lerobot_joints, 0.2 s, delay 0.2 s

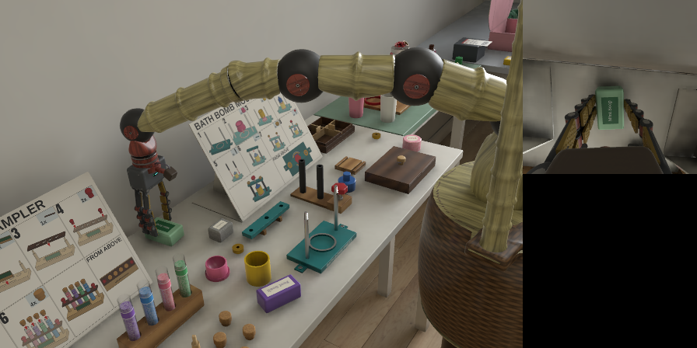R joints -36 70 9 34 0 67 18, 715 493 49, 0 1 -100, 30 -95 -1, 57. Torso joints 244. Base. Camera -325 990 820, 66 -55 -51, -67 -74 -8
{"j1.pos": -35.6, "j2.pos": 70.2, "j3.pos": 8.5, "j4.pos": 33.9, "j5.pos": 0.5, "j6.pos": 66.9, "j7.pos": 18.1, "grip.pos": 43, "t1.pos": 244.2, "forward.pos": 0.0, "left.pos": 0.0, "turn_left.pos": 0.0}

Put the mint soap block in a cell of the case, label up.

{"j1.pos": -35.3, "j2.pos": 59.1, "j3.pos": 12.2, "j4.pos": 42.5, "j5.pos": 0.6, "j6.pos": 64.9, "j7.pos": 13.9, "grip.pos": 35, "t1.pos": 244.3, "forward.pos": 0.1, "left.pos": -0.1, "turn_left.pos": 0.0}
